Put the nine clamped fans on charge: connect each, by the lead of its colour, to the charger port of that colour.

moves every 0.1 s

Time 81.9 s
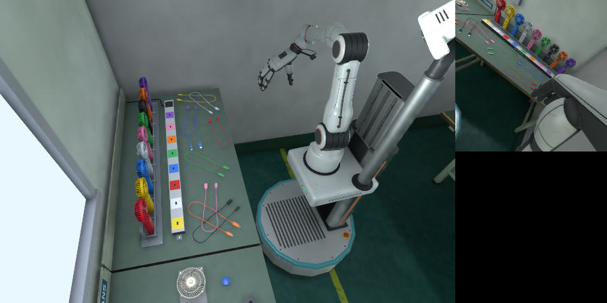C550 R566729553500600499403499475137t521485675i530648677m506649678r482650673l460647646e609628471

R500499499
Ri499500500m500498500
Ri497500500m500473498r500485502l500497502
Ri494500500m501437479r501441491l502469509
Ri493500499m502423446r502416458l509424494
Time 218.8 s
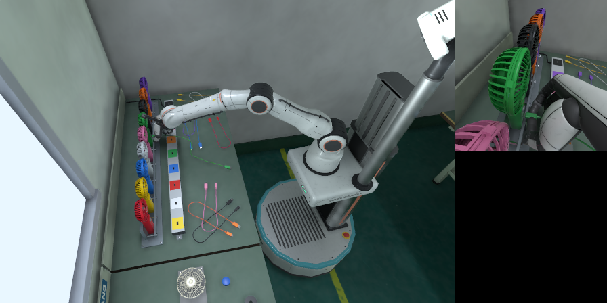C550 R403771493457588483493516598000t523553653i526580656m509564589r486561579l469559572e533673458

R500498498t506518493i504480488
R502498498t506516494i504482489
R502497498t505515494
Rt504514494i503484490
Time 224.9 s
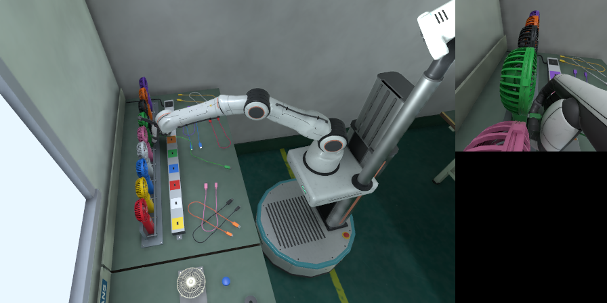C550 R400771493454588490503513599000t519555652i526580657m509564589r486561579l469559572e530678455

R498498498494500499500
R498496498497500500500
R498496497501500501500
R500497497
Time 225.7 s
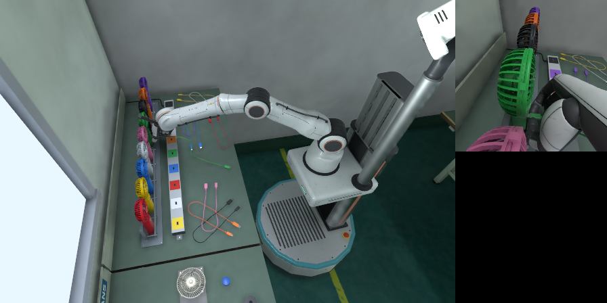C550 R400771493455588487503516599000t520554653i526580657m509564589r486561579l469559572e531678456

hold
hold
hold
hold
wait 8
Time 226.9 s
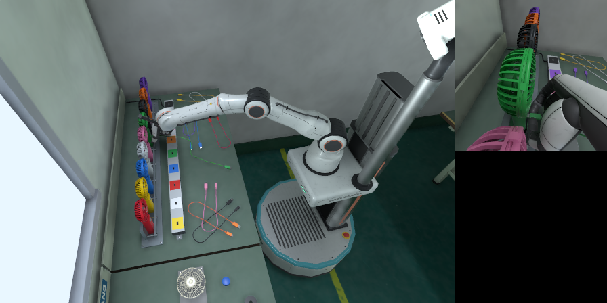C550 R400771493455588487503516599000t521554653i526580657m509564589r486561579l469559572e531678456

hold
hold
Rt505519490i504479488
hold
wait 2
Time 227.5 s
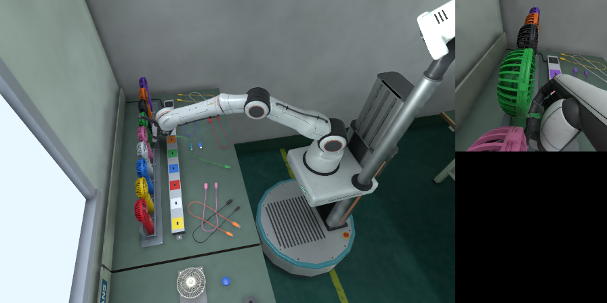C550 R400771493455588487503516599000t520555652i528580657m509564589r486561579l469559572e531678456

Rt507519492i503478487
hold
hold
hold
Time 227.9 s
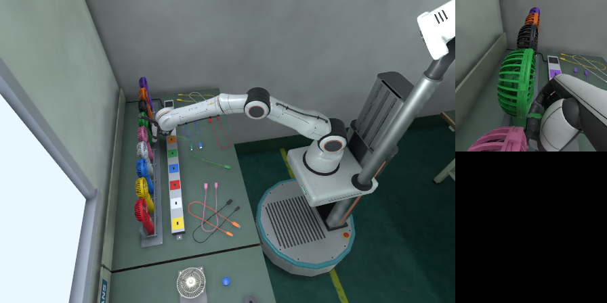C550 R400771493455588487503516599000t520554653i526580658m509564589r486561579l469559572e531678456

hold
hold
hold
hold
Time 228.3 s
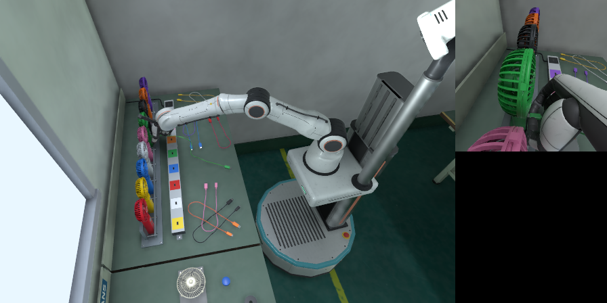C550 R400771493455588487503516599000t521554653i526580658m509564589r486561579l469559572e531678456

hold
hold
hold
R501498499
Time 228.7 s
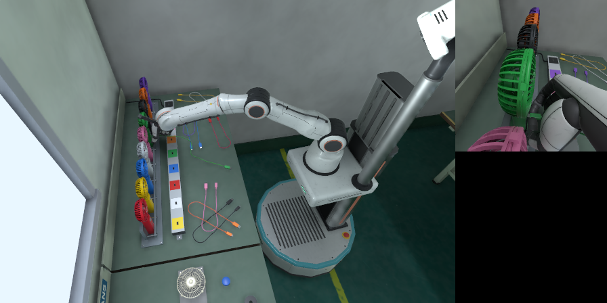C550 R400771493455588487503516599000t521554653i526580658m509564589r486561579l469559572e531678456

R503498499501500500500t506518491i504480487
R503498500505497501500t506517492i504480488
R502498500509495502500i504481488
R503498500511494502500t505514494i502483490
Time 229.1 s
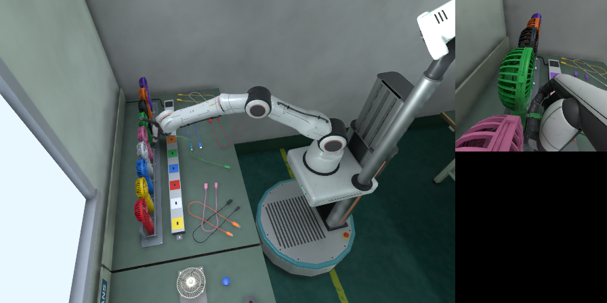C550 R401771493454588490499511599000t522554653i528580657m509564589r486561579l469559572e532675455

R502499499511494501500t505516493i503482489
R501498499507496501500
hold
Rt504515494i503484491m500500499
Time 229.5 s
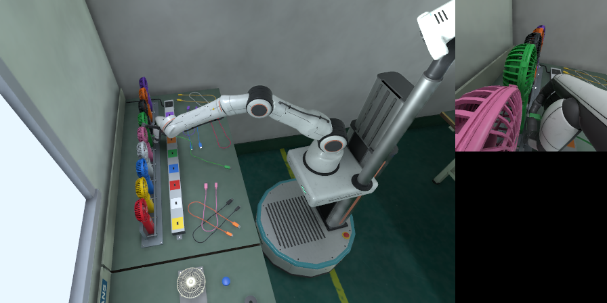C550 R401770493453588498492498600000t522554653i526580657m509564589r486561579l469559572e532674454

Rt503510496i502488494m500501499r500501499l500501499
Rt503506498i502491496
R500499500502500500500t503507497i502491495
R499499500504500501500r499500500
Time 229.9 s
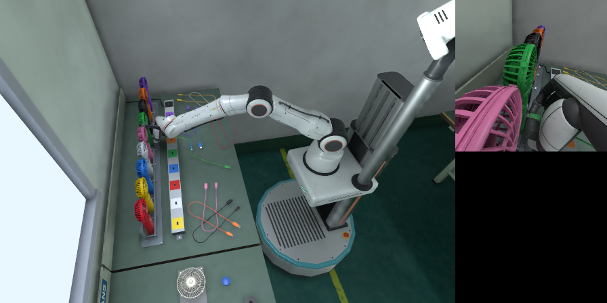C550 R401770493453588499492497600000t523552654i526580658m509565588r486562579l468560571e532674453

R499499500503500501500l501499501
R499498500503500501500
R499498500504500501500t502510496i502490495
R498499500505500501500t502512495i502488494m500499501
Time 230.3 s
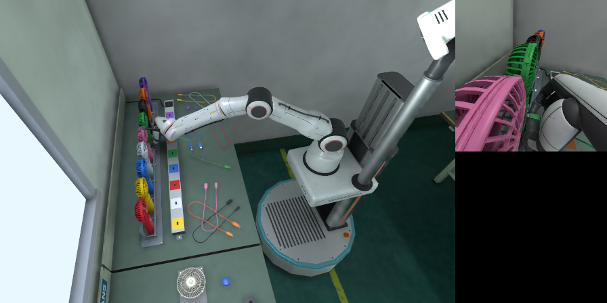C550 R401771494452588503492492599000t522552654i526580657m509565588r485562579l469559572e532675452

R498499500502500500500t503513494i502487492
R499499499498500500500t504515493i503485491
R500500499494500499500t504516493i503484491
R500499498492500499500t504517492i503483490
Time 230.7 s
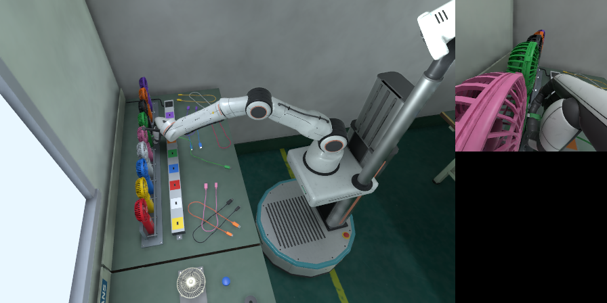C550 R400771494453588502492494599000t522553653i527580657m509564589r485562579l469559572e531675453

hold
R500497499500500500500
R500496499505500500500
R500496499507500501500
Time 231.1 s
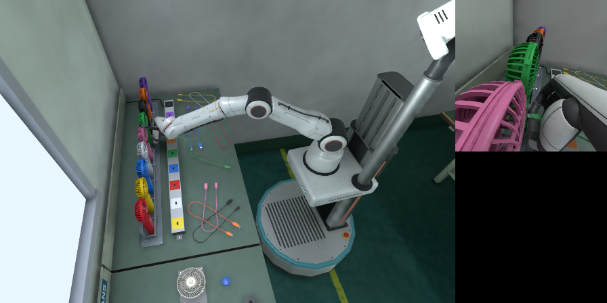C550 R400771493453588501492495600000t521553653i526580657m509564589r485562579l469559572e532675453

R499497500
R499497501499500500500
R499497500496500500500
R499497500496500500500
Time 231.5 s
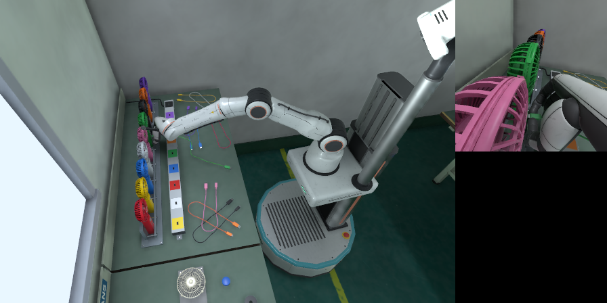C550 R400771494453588502492494600000t520554653i526580657m509564589r485562579l469559572e531675453

R499497499499500500500
R499497498502500500500
hold
R499497499501500501500
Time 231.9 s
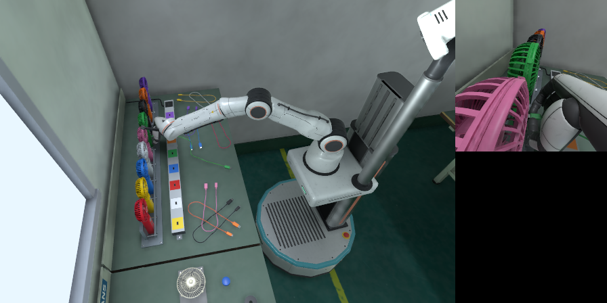C550 R400771494453588502492494600000t520554653i526580657m509564589r485562579l469559572e531676453

R499497499
hold
Rt506515494i503484492
R503497499t506513495i503486493
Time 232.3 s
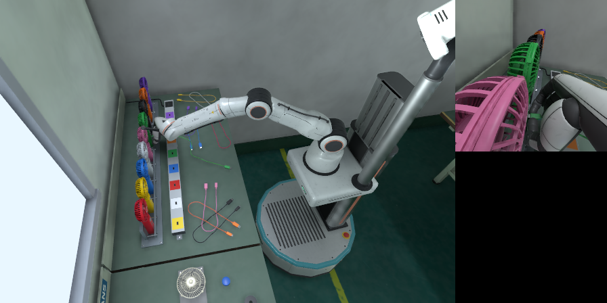C550 R400771494452588502492493599000t520554653i526580657m509564589r485562579l469559572e531675452

R507497500t505511495i502487493
R515492502t504511496i502488494
R520486504t503507498i501492496m500501499
R517481499500499500500t502505498i501493497
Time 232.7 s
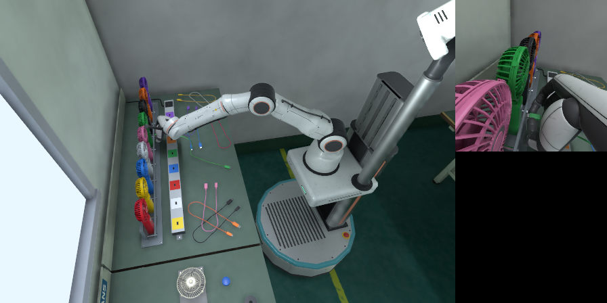C550 R405768494452588502492493599000t522553654i526580658m509564589r485562579l469559572e535669453

R511480492501498499500t503506497i501493496
R510482486506495498500t502508496i501492495
R512487484511492497500t502509496i502491495m500500501
R511492484514490496500t502508497i502492496
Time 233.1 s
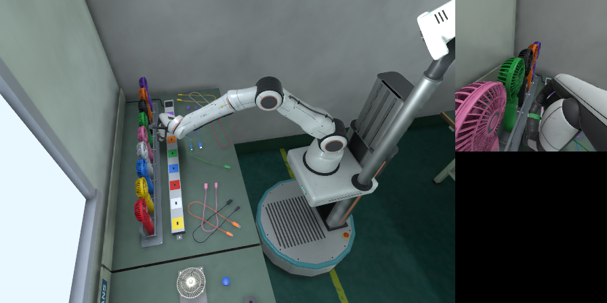C550 R410761490453588507484484598000t522552653i526580657m509565588r485562579l469559572e540661450

R509495486514490497500
R508497489514490497500t502509496i501491495
R507498490514489498500
R507498490514488498500
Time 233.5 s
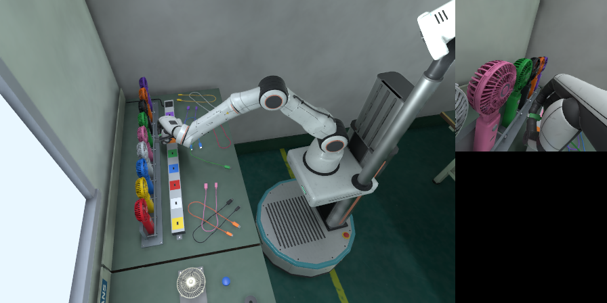C550 R414759485455587519468465588000t522553653i526580657m509565589r485562579l469559572e542657446

R507499490514488498500
R507499490513488499500
R507499490512487499500
R508499491512487499500
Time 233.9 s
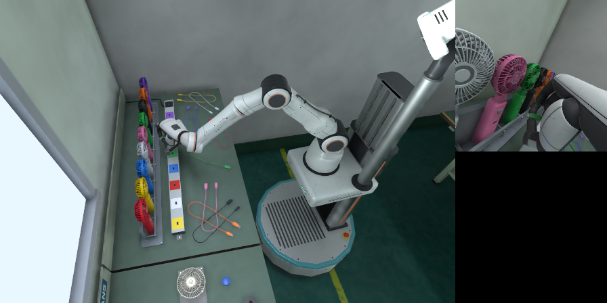C550 R416759482453584527453451574000t522553653i526580657m509565589r485562579l469559572e545655445

R508500491512487499500
R508500490511485499500
R508499490510485499500
R508500491509485500500
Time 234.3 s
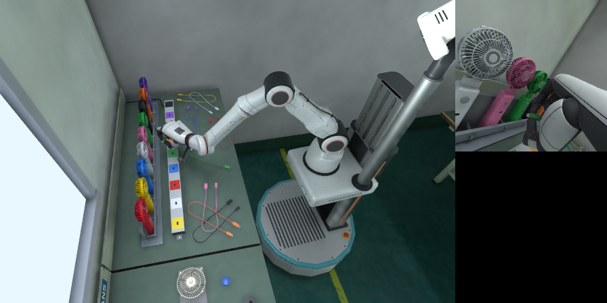C550 R420759477448579532437439549000t522553653i526580657m509565589r485562579l469559572e547652446

R508501490508484500500
R509501490508484500500
R509500490508483500500
R508501490506483500500
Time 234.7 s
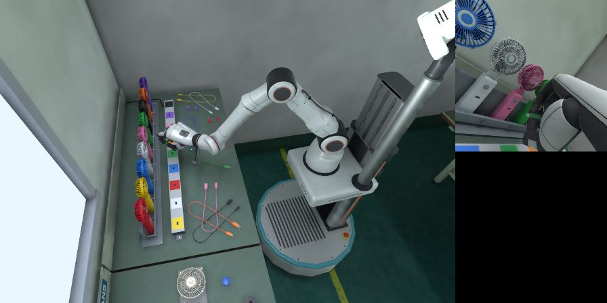C550 R423759472441575529428435523000t522553653i526580657m509565589r485562579l469559572e549650449

R508501490505483500500
R509502490505482500500
R509502489505482500500
R508502490504482500500
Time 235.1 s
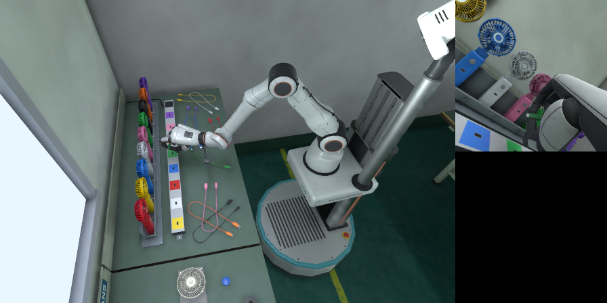C550 R426760467435573519425434497000t522553653i526580657m509565589r485562579l469559572e551649454

R508502490503482500500
R509502491503482499500
R509502490503482499500
R508502491503482499500t501509497
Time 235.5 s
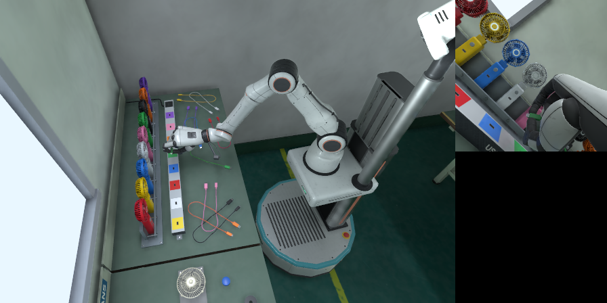C550 R429761461432573505429435473000t522553653i526580657m509565589r485562579l469559572e552649459

R507503491503482499500
R507503491504482499500
R507502491504482499500
R506501492504482498500
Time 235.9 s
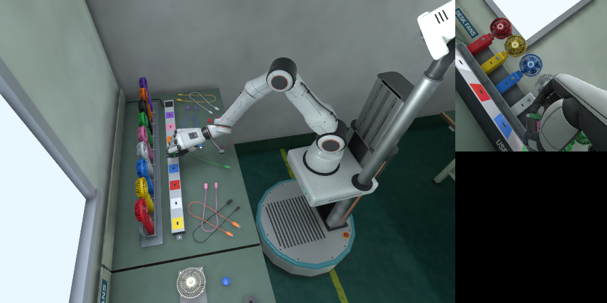C550 R433763456433574492438439451000t521553654i526580657m509565589r485562579l469559572e551651464

R507502492505482498500
R507503493506483498500
R506503493507483498500
R505502493507483498500
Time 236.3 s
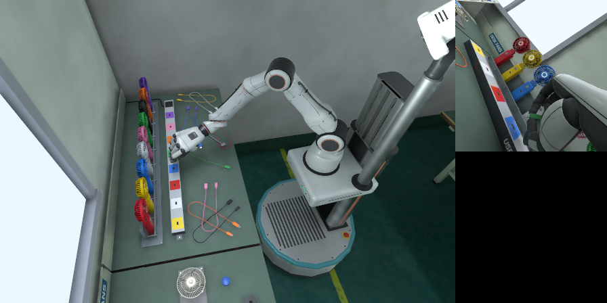C550 R436765451439577482452446430000t521553654i526580657m509565589r485562579l469559572e550653468

R505502492507483498500
R505502492508484498500
R505502492509484498500
R505502492509485497500
